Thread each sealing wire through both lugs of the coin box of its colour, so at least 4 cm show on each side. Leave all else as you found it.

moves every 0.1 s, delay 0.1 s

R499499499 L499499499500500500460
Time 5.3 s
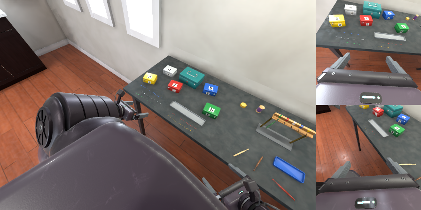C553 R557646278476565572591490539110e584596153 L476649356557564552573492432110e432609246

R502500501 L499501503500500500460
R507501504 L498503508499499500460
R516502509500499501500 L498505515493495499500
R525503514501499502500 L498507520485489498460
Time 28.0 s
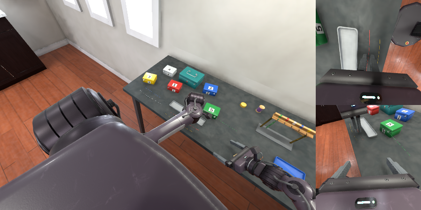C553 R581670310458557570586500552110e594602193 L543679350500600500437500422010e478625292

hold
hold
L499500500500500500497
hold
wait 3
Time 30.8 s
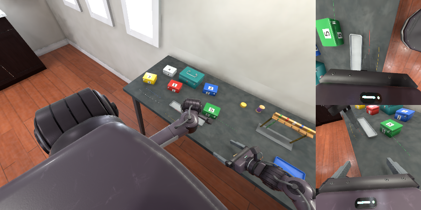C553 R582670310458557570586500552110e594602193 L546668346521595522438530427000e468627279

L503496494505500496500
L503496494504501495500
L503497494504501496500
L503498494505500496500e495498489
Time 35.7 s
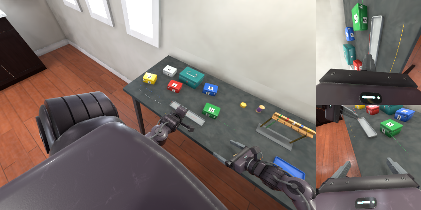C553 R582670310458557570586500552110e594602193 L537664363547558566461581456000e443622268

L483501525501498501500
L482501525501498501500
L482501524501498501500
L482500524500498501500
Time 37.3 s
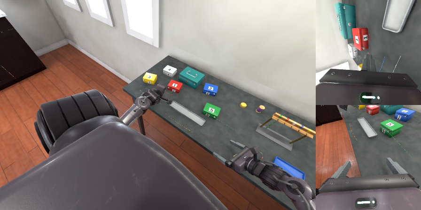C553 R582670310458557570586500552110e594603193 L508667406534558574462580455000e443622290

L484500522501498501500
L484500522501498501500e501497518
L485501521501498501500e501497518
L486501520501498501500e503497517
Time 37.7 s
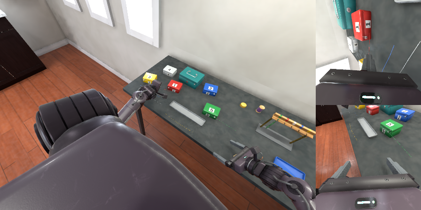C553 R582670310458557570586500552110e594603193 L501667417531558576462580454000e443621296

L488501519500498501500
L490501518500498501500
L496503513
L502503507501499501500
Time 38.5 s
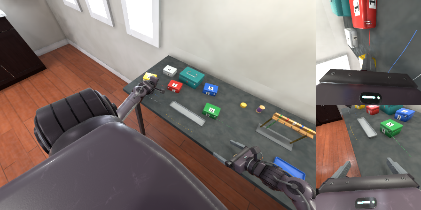C553 R582670310458557570586500552110e594602193 L498670427527558577462580454000e447620303

hold
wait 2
L500498498
L501497497
hold
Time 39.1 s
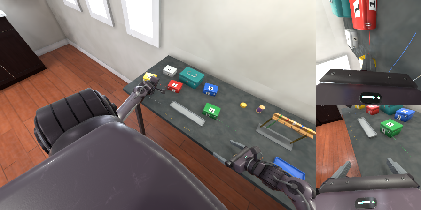C553 R582670310458557570586500552110e594602193 L499670426527557577462580454000e447620303

hold
hold
L500499498
L500499497
L501499497
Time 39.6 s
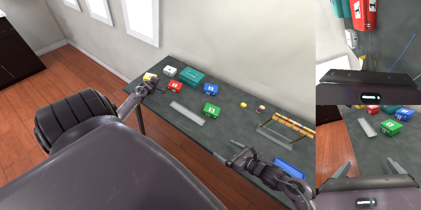C553 R582670310458557570586500552110e594602193 L499670426527557577462580454000e447621302

L503499497
L504498497
L504498497
L504499496
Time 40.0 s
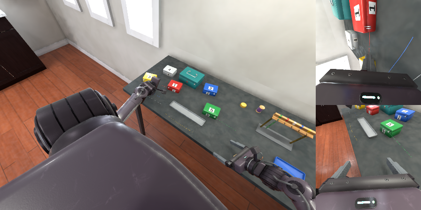C553 R582670310458557570586500552110e594602193 L500670425527557577462580454000e447621302

L504499496
L503499497
L502498497
hold
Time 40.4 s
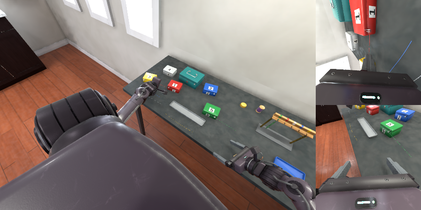C553 R582670310458557570586500552110e594602193 L502670424527557577462580454000e448621302

L501499498
hold
hold
hold
L502500498500500498500
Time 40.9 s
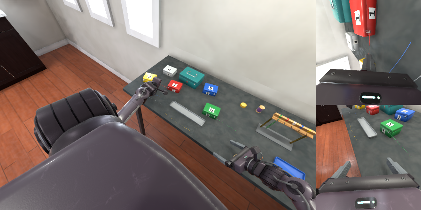C553 R582670310458557570586500552110e594602193 L502670424527557577462580454000e448621301

L506501496499499497500
L510501494499498497500
L514500492499498497500
L515501491499498496500
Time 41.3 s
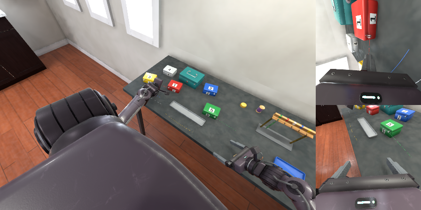C553 R582670310458557570586500552110e594602193 L506671422528557577467581452000e451622300

L515502491499498496500
L514501492499498496500e507502499
L512500493499498497500
L508500495499498498500
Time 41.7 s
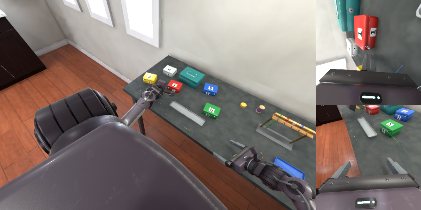C553 R582670310458557570586500552110e594602193 L512672420529557577472582450000e453623299

L505500496500499498510
L503499498500500499507
hold
L499499499
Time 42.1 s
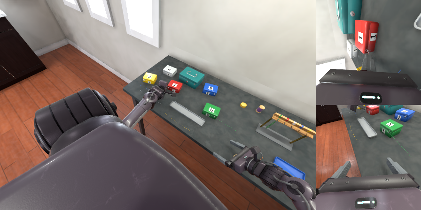C553 R582670310458557570586500552110e594602193 L514672419529557577474582449007e454624298

hold
hold
hold
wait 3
R499500500 L498494494
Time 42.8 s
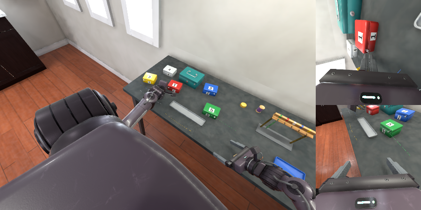C553 R582670310458557570586500552110e594602193 L514672419529557577474582449004e454624298

R499500501 L497489487500500500506
R499499503500499500500 L498485476497501502500
R500499505 L500484467493501504500
R500500507500498499500 L506489461489502507500
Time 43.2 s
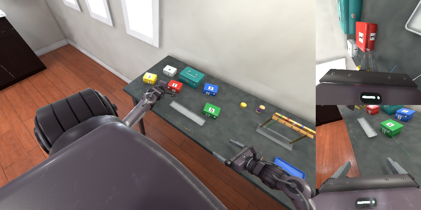C553 R581670312457557570585500552110e594602195 L513667411529560574472580446010e450624292

R499500510500497499500 L512495458486503509500e499501493
R500501513500497500500 L515498457484503509500e503501497
R500501515500497500500 L515500455484503509500
R499501515499497500500 L515500455484504509500
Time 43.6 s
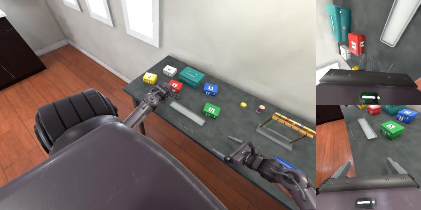C553 R581671317454557568583500556110e594601203 L518665394523578559461563432010e451625288

R499500514499497500500 L515500455483504509500
R499500513500497500500 L515500455483504509500
R499501512500497500500 L515500455484505509500
R498500511500497500500 L515500455483505508500
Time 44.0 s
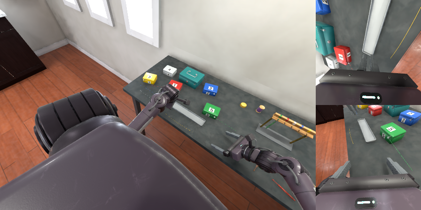C553 R581672324451557566580500560110e593599214 L524666374514592537450539423010e458626286

R499500509500498499500 L515500456483505508500
R499500508500498499500 L515500457484505507500
R499499506500498500500e499491517 L514502459485504507500
R499499505e500491513 L511506467487503506500
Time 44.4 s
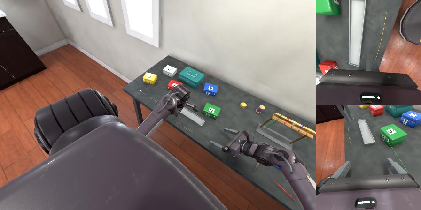C553 R581672328449558564578500563110e592597221 L530666356505599513441514421010e467627283

R499499504500499500500e499494511 L508509477490503504500
R499500502e499495510 L503511487494502502500
R500499501 L500510495
L499505499499500500500
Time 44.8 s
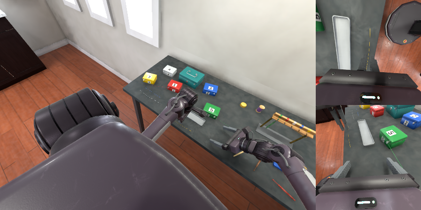C553 R581672330448558563577500564110e592595223 L533671347500600501438501422010e470627282

R498499499
hold
L500500499
hold
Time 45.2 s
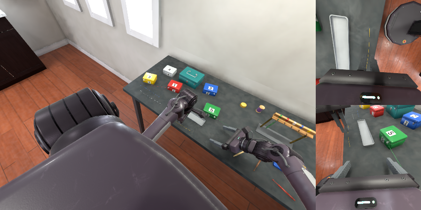C553 R581672330448558563577500564110e592595223 L533672348500600500438500422010e471627282

hold
hold
R499499498 L499500500
hold
R500499498
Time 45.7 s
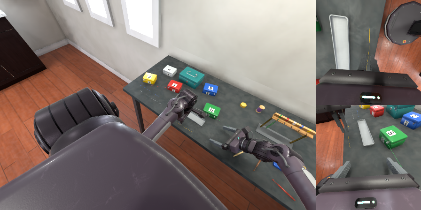C553 R581672330448558563577500564110e592595223 L533672348500600500438500422010e471627282

hold
hold
L499504499
L499509499500499500500
L498513499
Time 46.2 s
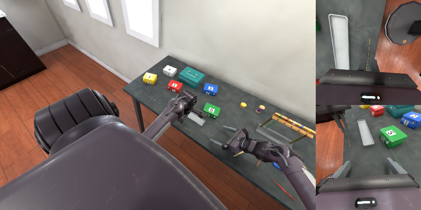C553 R581672330448558563577500564110e592595223 L533674348500600500438500421010e471627282

L498515499500499500500
L499513499
L500508499
hold
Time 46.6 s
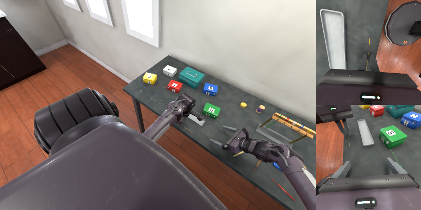C553 R581672330448558563577500564110e593595223 L533680348500600500439500421010e470627282

L499500499
L499500499500500500497
hold
hold
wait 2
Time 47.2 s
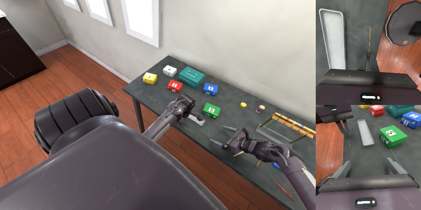C553 R581672330448558563577500564110e592595223 L533680348500600500439500421004e470627282

L499500499500500500497
hold
hold
L500494499
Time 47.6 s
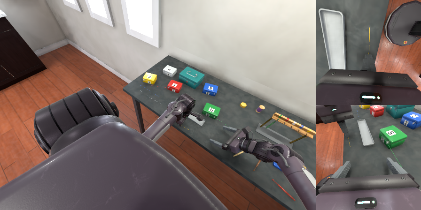C553 R581672330448558563577500564110e592595223 L533680348500600500439500421000e470627282

L500488499501500500500
L501485498504500497500
L500485497507499495500
L502485495510499493500
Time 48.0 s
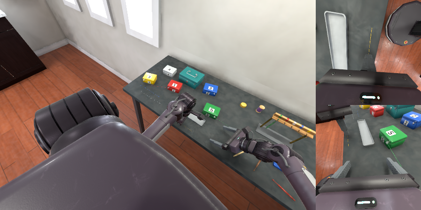C553 R581673330448558563577500564110e592595223 L533676347502600502439503421000e469627281

L503486494511499492500
L505488491511500492500
R499499499 L507489490512500492500
L508490488512499491500
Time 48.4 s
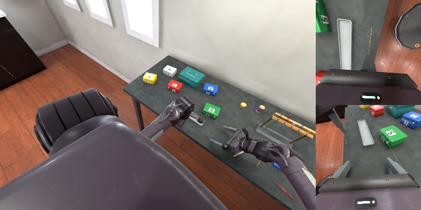C553 R581672330448558563577500564110e593595223 L535669345514597520442525423000e454626279

L509491486512499491500
L510493485512500491500e460483544
L510495485512500491500e466477558
L509496486511500491500
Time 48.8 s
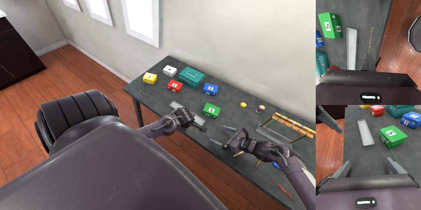C553 R581672330448558563577500564110e593595224 L539666339526589538447546429000e436618297

L509496487510500492500
L508497487509500493500
L506498488508500494500
L505498488508500494500
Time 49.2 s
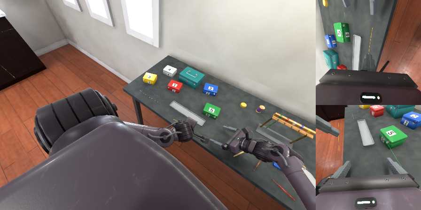C553 R581673330448558563577500564110e593595223 L543665334536579550454562436000e438608320

L505498488508499494500
L506498488508499495500e530504510
L505497489508500495500e527506504
L505497490507500495500e520510496
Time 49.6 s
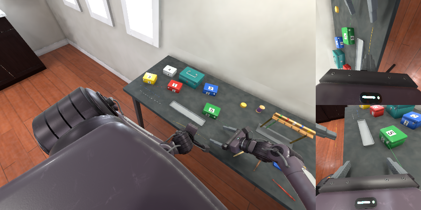C553 R581673330448558563577500564110e593595223 L545664330541570558459571443000e448608325

L505497490507499495500e515513488
L506497490506499495500e510515482
L505497490505500496500e506514480
L505497490504500498500e504512483
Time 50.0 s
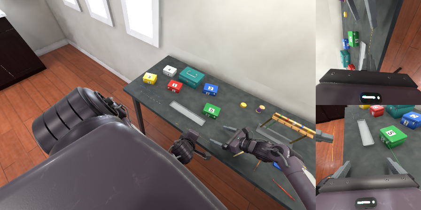C553 R581672330448558563577500564110e593595223 L548663326547559565466580451000e454614319

L504497492e504508486
L503498495
hold
hold
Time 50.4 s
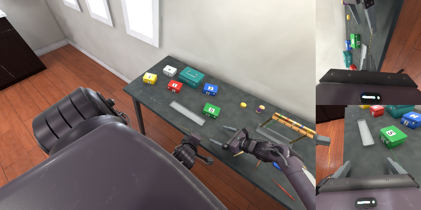C553 R581672330448558563577500564110e592595223 L550662323547557567467582453000e455617316

hold
R496499502 L495499502
R492499505 L491499505e489497501
R486499510 L486499510e480495500
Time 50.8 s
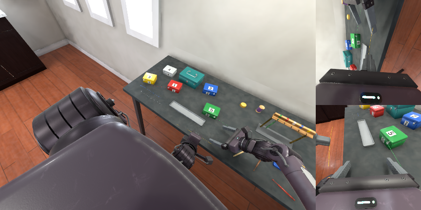C553 R579673332448558563577500564110e592595225 L548662325547557567467582453000e452616316

R481499514501500500500 L482499514e475492502
R481498515 L482500514e475491502
R485499512 L484500512e478492500
R490499508 L489499508e484494499
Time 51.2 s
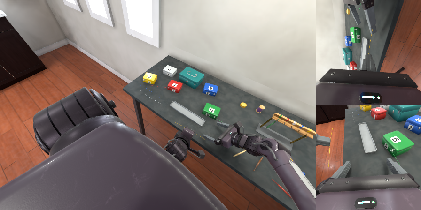C553 R573672337448557563577500564110e589595228 L542662330547557567467582453000e444614316

R493499504 L494499504e490497498
L498499501
hold
hold
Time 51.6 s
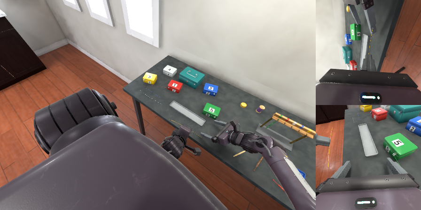C553 R571672339448557563577500564110e587595231 L540662332547557567467582453000e439612315

hold
L495499503
L491500509500499500500
L488501513
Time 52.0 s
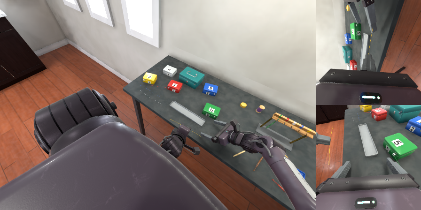C553 R571672339448557563577500564110e587596231 L538662335547557567467582453000e437610317

L486501515500499500500
L485500516500499499500
L485500516499498499500
L484500517
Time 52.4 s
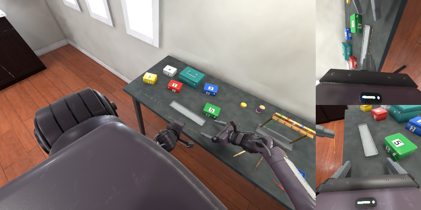C553 R571672339448557563577500564110e587596230 L532663342546557568469582452000e431603321

L483500518500499500500e489479514
L483501519500499500500e491479514
L484501519500498499500e491480511
L483501519
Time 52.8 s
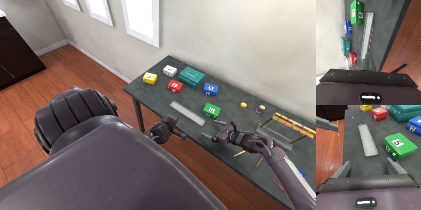C553 R571672339448557563577500564110e587596230 L525664351545557568470582451000e426594326

L482500520500498500500
R499499498 L481501520
L481501521500499499500
L482500521500498499500
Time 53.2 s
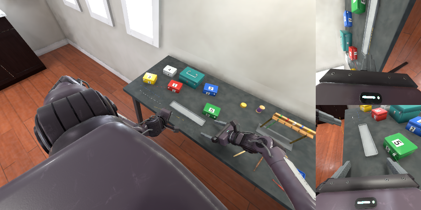C553 R571673339448557563577500564110e587596230 L516665360544557569472582450000e422585330

L482501520
L481501521499499500500
L481501521499498500500
L483500519
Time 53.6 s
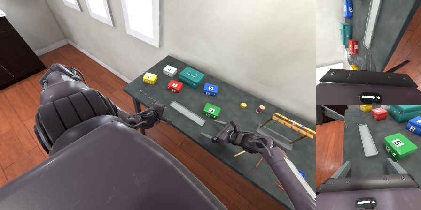C553 R571673339448557563577500564110e587596230 L509665369543558570473582449000e421578333

L485500517500499499500
L486500515500499499500
L486500515500498500500
L487500514e494497496
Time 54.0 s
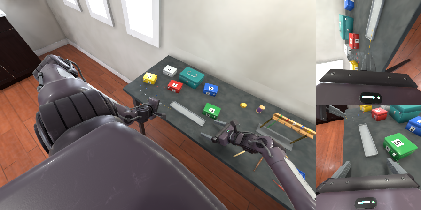C553 R571673339448557563577500564110e587596230 L503666377542558570475582448000e420571334

L488500513500499500500e489503489
L488501510e489505488
L490499510500499499500e491504490
L491500510e493505491
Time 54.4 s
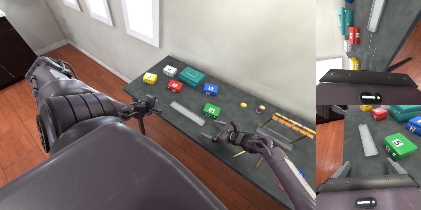C553 R571672339448557563577500564110e588596230 L497666384541558571477581447000e415571330

L491500510e493505491
L491499509500499500500e493504491
L490499509e494504492
L489499510501499500500e495505492
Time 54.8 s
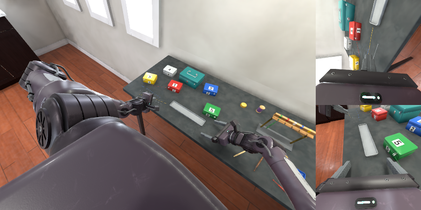C553 R571672339448557563577500564110e588596230 L493667388540558571478581446000e412572327

L489500511500499500500e496507492
L489500512500499500500e496505493
L489500511500499500500e496505493
L489499511500499499500e497506493
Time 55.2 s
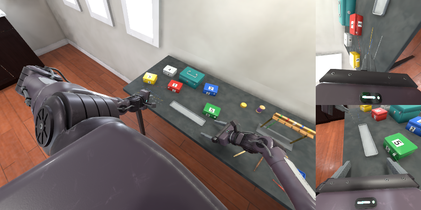C553 R571672339448557563577500564110e588596230 L489667394539558572478582446000e410573324

L489499512500499499500e497506493
L489500512500499500500e498506494
L488500512500499500500e498506494
L488499513500499500500e498508492
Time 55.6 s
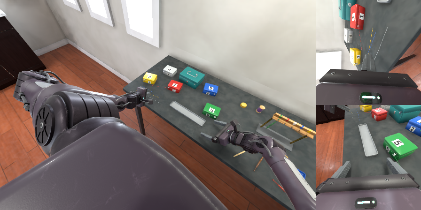C553 R571672339448557563577500564110e588596230 L484668400538558572480582446000e409575321

L488499513500499500500e498511490
L488499513e499513490
L487500513500499499500e500513491
L487500514500498499500e501514491
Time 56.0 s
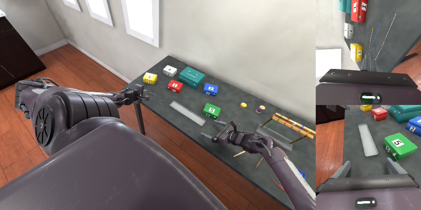C553 R571673339448557563577500564110e588596230 L479668406538558573481582445000e408579317

L487499514e502514492
L487499514500499500500e503514493
L486500515500499500500e504514494
L486500515500499500500e506515495
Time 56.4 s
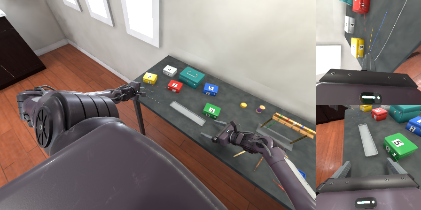C553 R571672339448557563577500564110e588595230 L474669413537557573483581445000e408584313

L488499513500499499500e506513496
L492499507e505508499
L497499501500499500500
hold
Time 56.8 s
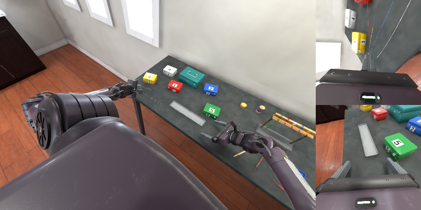C553 R571673339448557563577500564110e588596230 L469669418536557573484581444000e410589311

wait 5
L500498498
hold
hold
hold
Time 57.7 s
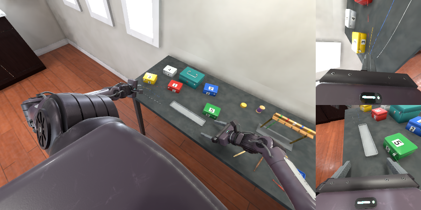C553 R571673339448557563577500564110e588596230 L470669417536557574484581444000e410589311

L494499506e504506501
L489500513e508512500
L487501515500499500500e510514500
L486501514500498500500e510513501
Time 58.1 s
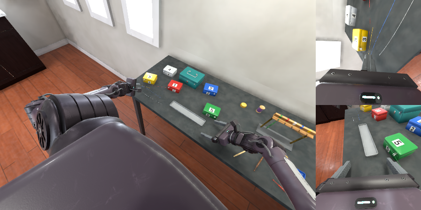C553 R571672339448557563577500564110e588596230 L466670422535558574484581444000e412593310

L486500514e511512502
L487499514500499500500e512511504
L488499513500499499500e512510505
L488499513500499499500e512509506
